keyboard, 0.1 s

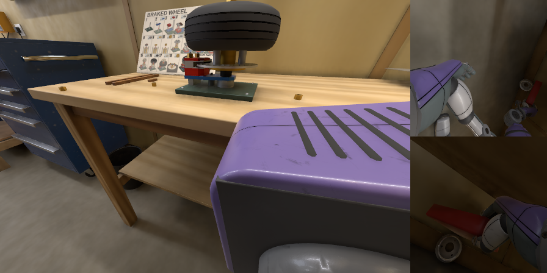R 265 713 468, 30 59 75, 26 -81 53, 3, tips 14 33 122, 23 52 123, 6 49 121, -10 44 56. L -134 662 99, 89 0 46, 16 -94 -30, 96, tips 15 26 115, 22 -118 116, 4 -119 117, -12 -120 113. Base. Head -69 31. Camera 910, 0 52 85, 100 0 0

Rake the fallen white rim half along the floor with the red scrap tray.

R> r1 w1 x3
